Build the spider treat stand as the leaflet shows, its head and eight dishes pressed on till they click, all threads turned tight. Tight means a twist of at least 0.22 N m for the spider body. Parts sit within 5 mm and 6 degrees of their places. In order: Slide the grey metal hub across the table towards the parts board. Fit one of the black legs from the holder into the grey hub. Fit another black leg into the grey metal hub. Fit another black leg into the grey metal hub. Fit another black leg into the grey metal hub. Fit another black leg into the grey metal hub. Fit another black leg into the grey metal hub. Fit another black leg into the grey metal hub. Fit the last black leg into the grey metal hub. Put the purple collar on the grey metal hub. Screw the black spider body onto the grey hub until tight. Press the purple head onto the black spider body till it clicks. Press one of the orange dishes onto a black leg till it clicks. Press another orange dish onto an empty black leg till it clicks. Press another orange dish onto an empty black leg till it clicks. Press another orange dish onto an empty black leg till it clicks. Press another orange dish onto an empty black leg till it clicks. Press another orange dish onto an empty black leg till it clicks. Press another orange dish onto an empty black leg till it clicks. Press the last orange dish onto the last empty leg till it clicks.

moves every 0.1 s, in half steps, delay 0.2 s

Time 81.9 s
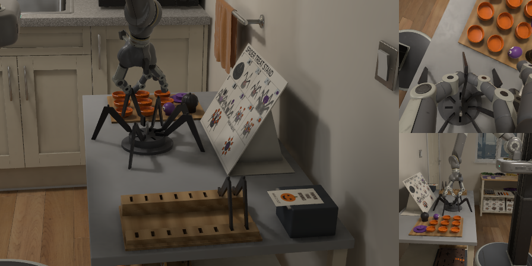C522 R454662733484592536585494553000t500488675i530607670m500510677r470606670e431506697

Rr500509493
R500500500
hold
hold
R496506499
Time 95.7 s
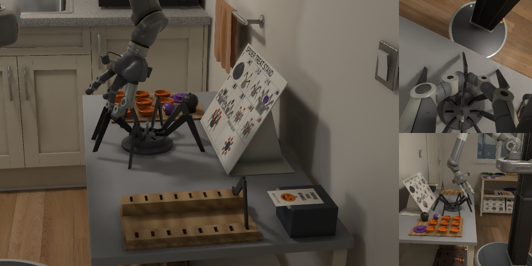C522 R445667695465592484447494584000t500488675i530622659m500510677r470622659e439518666

R501524501t500507497m500488495
R500520500t500499500m500501500
R500510500t500498500m500502500
R499500499t500497500m500502500
R500492500t500497500m500502500
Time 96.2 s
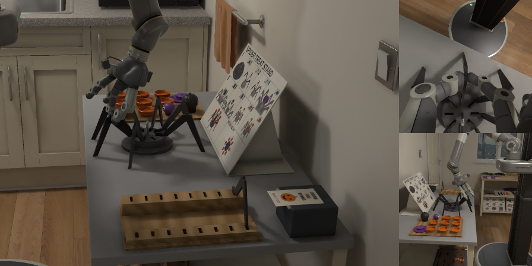C522 R445670696465592484447494584001t500487675i530622659m500511678r470622659e440521666

R500472500
R506452494500498500500m500502500
R529446467500488500500t500498500i500502499m500502500r500502499
R554452438499478501500m500502500r500502498e477480467
R573466418497472500500t500498501i500502499r500502499e485496461
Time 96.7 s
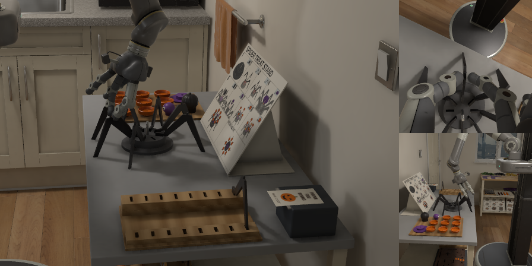C522 R445665695465592484446494584008t500483675i530622659m500515678r470622659e438517666

R583478408497468500500m500501500
R586488405499466499500
R587492403499466499500i500501499r500504497
R587494400497464497500i500502498e502524463
R587498400497464497500r500502498e502528460
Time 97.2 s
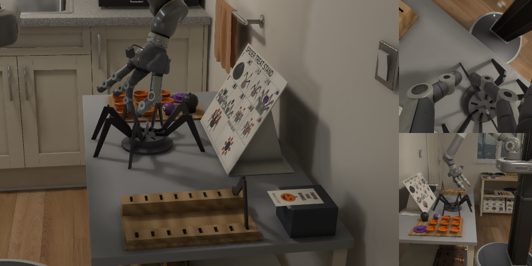C522 R467656671472592474424495564012t500481676i530623658m500517678r470622659e434516654

R586500402497464497500e502530463
R586500402497464497500e502532463
R587500403498466496500e501534462
R587502400498466496500e501538462
R587504400498464496500e501544462
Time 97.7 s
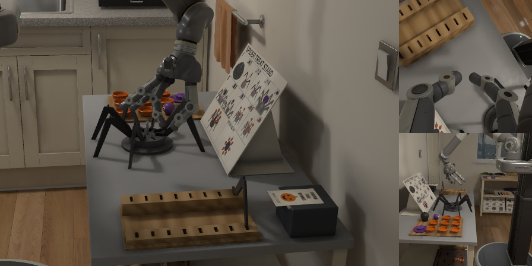C522 R489655646481592466408496539012t500481676i530623659m500517678r470625656e434523645

R586506402498464496500e501550462
R586508402498464496500
R586508402498464493500
R580508408498466493500
R572510416498470496500
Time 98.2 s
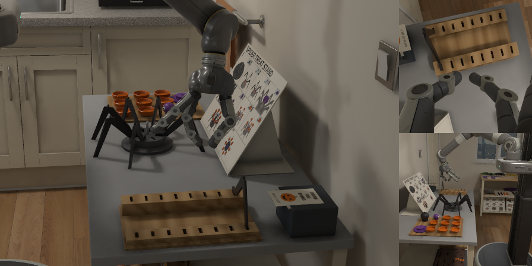C522 R512656619494592462400497507012t500481676i530623659m500517678r470625657e435537635

R559514435498476496500
R543516452498482496500
R522510474
hold
hold
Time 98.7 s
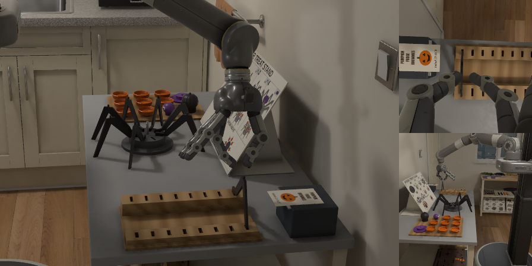C522 R530659599506592462402499482012t500481676i530623659m500517678r470625657e437553631

hold
hold
hold
R501512501
R501524501500498500500
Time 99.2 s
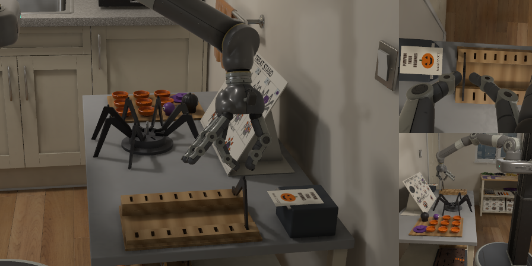C522 R531660598507592462402500481012t500481676i530623659m500517678r470625657e437553630

R501534501
R500532500
R499528501
R500518500
hold
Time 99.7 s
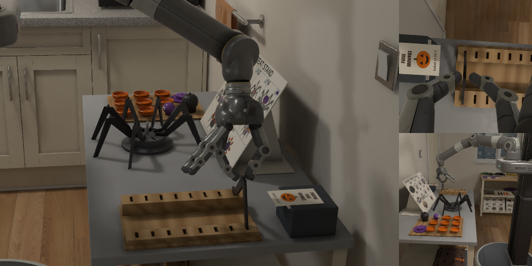C522 R531667598507592462402500480012t500481676i530623659m500517678r470625657e438558631

hold
hold
Rt500505500i500502498m500495500
hold
Rt500505500m500495500
Rt500505500m500495500
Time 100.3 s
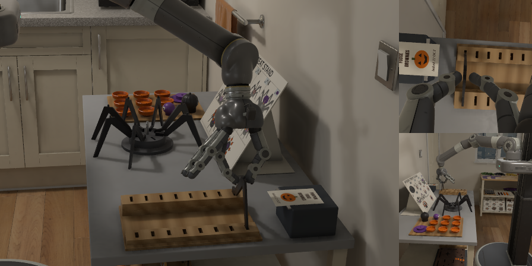C522 R531668598508592462402500480008t500483676i530622659m500515678r470625657e438559631

Rt500501499m500499499
Rt500511495i500501499m500483492r500496503
Rt500521489i500497502m500468482r500493506
Rt500527485i500493505m500460474r500493506
R500492500i500492506m500461475r500492506
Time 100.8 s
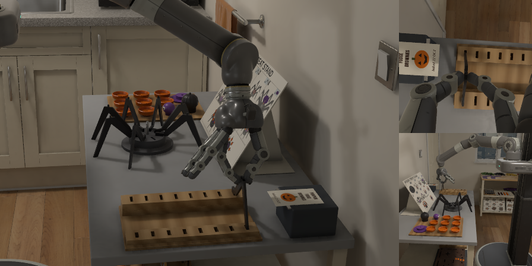C522 R531668598508592462402500480001t500487676i530621660m500511677r470623659e438559631

R501476501i500495504m500461475r500492506
R496458507i500498501r500492506
R488446521500498500500t500526486r500492505
R473450549500494500500r500492505e479430491
R452466582500490503500i500502498r500492505e474426492
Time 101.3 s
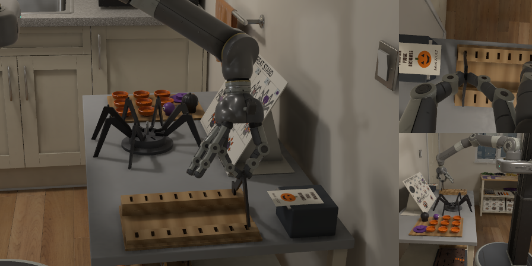C522 R530662600508592462402500480000t500488675i530607671m500510677r470611668e437551630

R440480603500488503500r500492505e479424505
R437488609500488503500r500493504
R437492609500488503500
R439494610502488504500
R437494612500488506500e496454533
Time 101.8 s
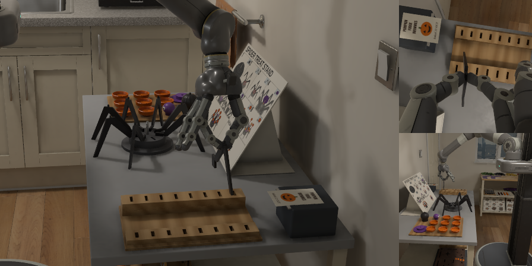C522 R517655624511592462405499470000t500488675i530602674m500510677r470599675e431531633

R437496612499488504500e499462533
R439498610499488504500
R439500610502486504500
R439502610500486503500e508476547
R437506609499488504500e514484549
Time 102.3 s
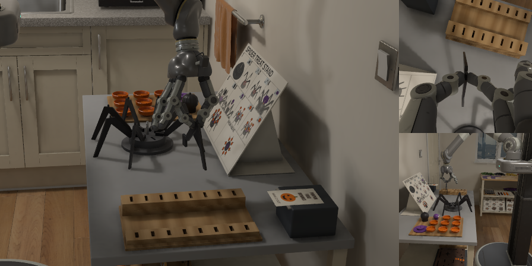C522 R500654654514592463409497459000t500488675i530602674m500510677r470598675e431519644

R439512605499488504500e518492551
R446518597500490503500e521500550
R456526577500492503500e522512543
R471532553500494503500e523522531
R484530529
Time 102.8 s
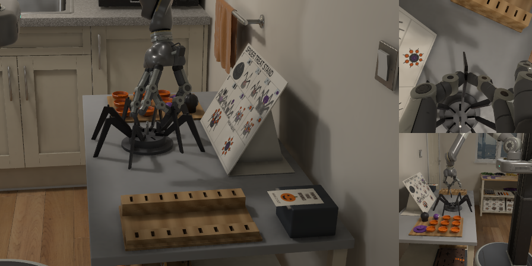C522 R485656680516592463414495450000t500488675i530602674m500510677r470598675e435517655

R493514510
R499502501
hold
hold
Ri500507496r500514491
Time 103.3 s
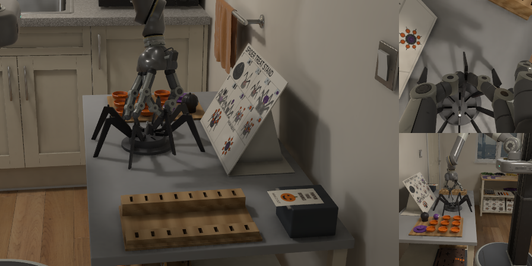C522 R480662687516592464415494447000t500488675i530602674m500510677r470598675e438521660

Rr500516490
Ri500507496r500516490
Ri500506496r500513490
Ri500506496r500509493
Ri500506495
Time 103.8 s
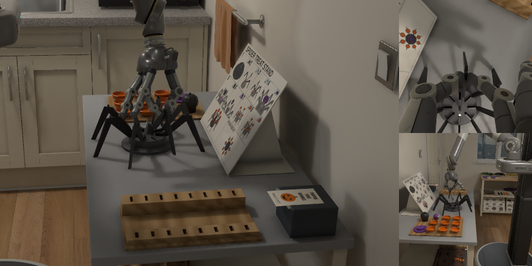C522 R480662687516592464415494447000t500488675i530607671m500510677r470613666e438521659

Ri500506495
hold
hold
R506506503501498499500
R511512505
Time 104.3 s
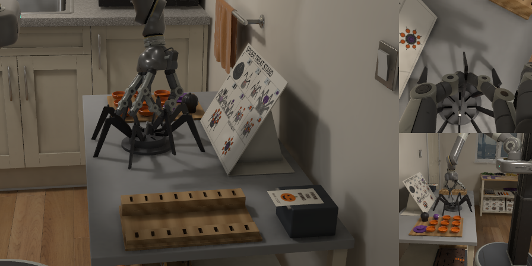C522 R480662687516592464415494447000t500488675i530610668m500510677r470622659e438521659

R507512504
R503510503500498500500
R500508500
R500508500
R500510500
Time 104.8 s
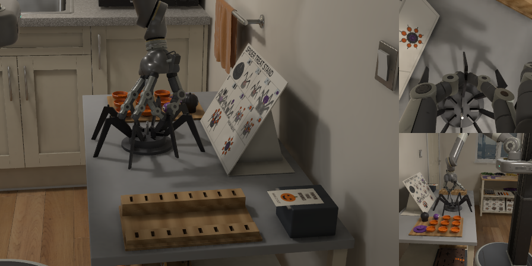C522 R482665688517592465416495446000t500488675i530610669m500510677r470622659e440523660

R499512501
R499508501
R500502500
hold
hold
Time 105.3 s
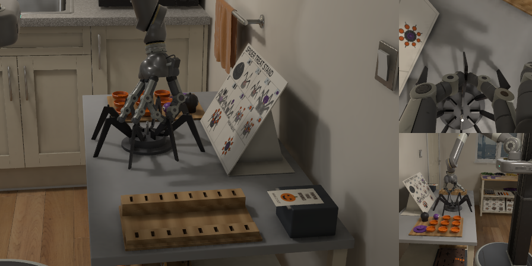C522 R482667688517592465416495446000t500488675i530610669m500510677r470622659e441525660

R500512500t500514494i500503498m500479490
R500524500t500501500i500501500m500499500
R500520500t500498500m500501500
R500510500t500497500m500502500
R500500500t500497499i500498501m500502499
R500492500i500497502e497498492
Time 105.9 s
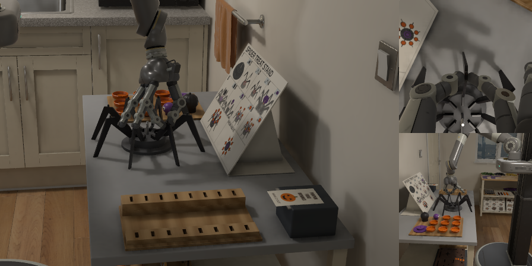C522 R482671688517592465416495446004t500486675i530611668m500513678r470622659e442527661

R500476500i500497502
R496458499t500498500i500506496m500502500r500501499
R486436497t500498501i500512491m500502501r500502499
R476420496t500498501i500512491m500502501e456434488
R467410494t500498501i500510492r500501499e445426486
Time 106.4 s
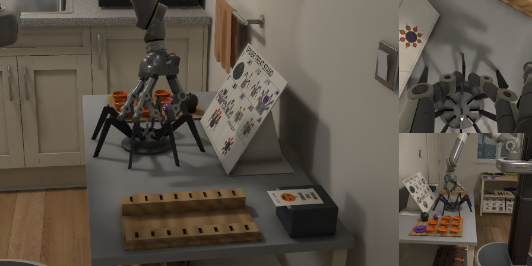C522 R481662688517592465416495446009t500483675i530614666m500515677r470623658e438520660

R462408491i500506495e436420492
R460410492m500501500r500502498e432422496
R460420492i500502498e433430497
R466442492
R474464495
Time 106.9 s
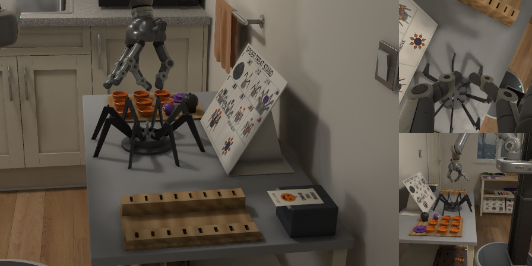C522 R471637686518592465416496446012t500481676i530624658m500517678r470622659e421499658

R486482497i500503498
Rr500503497
Ri500502498
hold
hold
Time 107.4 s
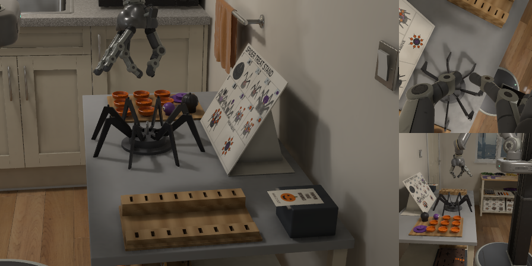C522 R467632685517592465416495446012t500481676i530624657m500517678r470622659e415494658

R501500501
R506502503500496500500
R510502504500490500500
R516502507501486499500e500498508
R520504511500482497500e500496514
R524504515499476499500e503498514
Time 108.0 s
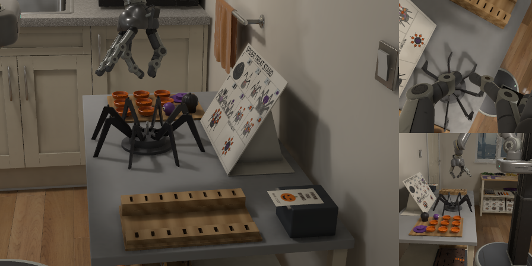C522 R468633686518592465418495443012t500481676i530625657m500517678r470622659e416495658

R527506518499472499500e505498515
R533504520500468497500e505498518
R534504525497462497500e503498520
R536504529497456497500e503498523
R539504535497452497500e505496524
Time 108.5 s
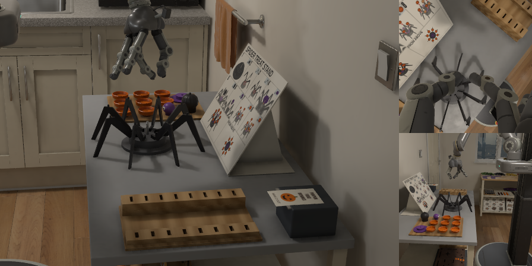C522 R477634691529591471437495423012t500481676i530625657m500517678r470622659e417495663

R540502539494448497500e505496527
R539502543493444496500e503498528
R536502549491438495500e501496531
R534500554490434496500e501496534
R532498559489432495500e502496535
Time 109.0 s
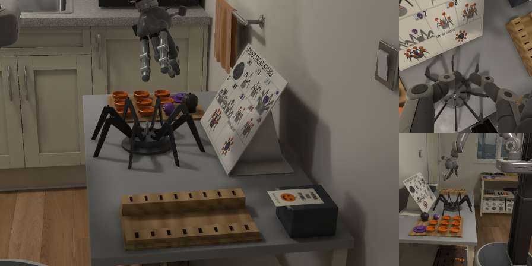C522 R488635702542589483481491402012t500481676i530625657m500517678r470622659e419494671

R530498567489428495500e501496537
R523498574486422495500e501498540
R516500582484418493500e501498542
R508500588486418495500e502500544
R498500592484418496500e502502544
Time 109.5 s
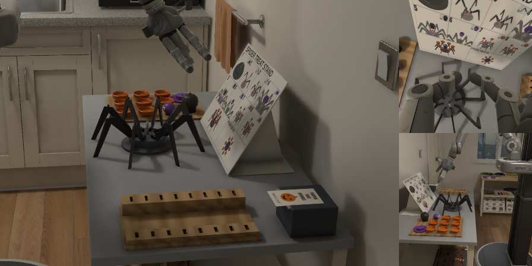C522 R496635720550586505547478415012t500481676i530625657m500517678r470622659e420494682

R489502592484418496500e501504545
R481504592486420495500e501506545
R472506590484422496500
R465508586484424499500
R461508579484428499500
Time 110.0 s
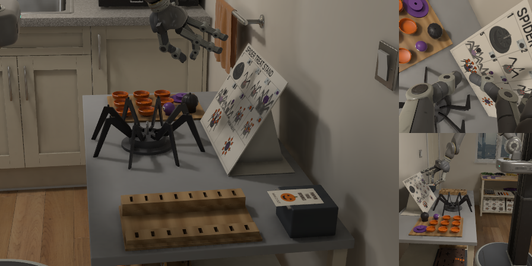C522 R494636743542587526589466468012t500481676i530625657m500517678r470622659e420494693

R458510565484432499500e495508548
R456510555483434500500e493508551
R456510546480436500500
R457510533480440500500
R460508525480444500500
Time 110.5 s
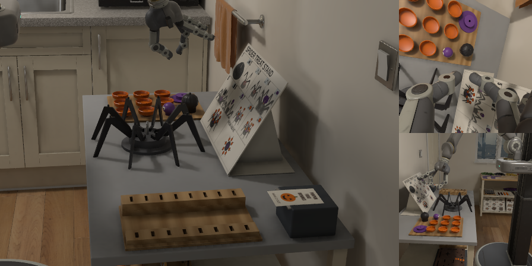C522 R483639763522591534586466537012t500481676i530625657m500517678r470622659e419496707

R465506516480448500500
R468506511479452502500e483506544
R473504505479456502500e481506546
R477502503480460500500
R483500498482464499500
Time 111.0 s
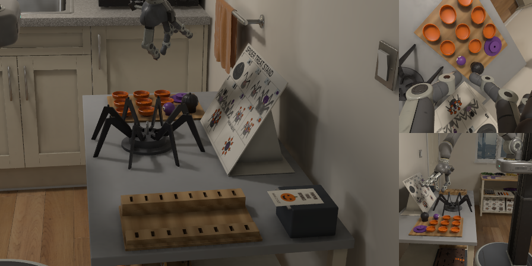C522 R471641769504598521550479584012t500481676i530625657m500517678r470622659e414498720

R487498496483468500500
R490496496483474500500
R491496497486478500500e486504526
R494496497489482500500e488504521
R496498496492486500500
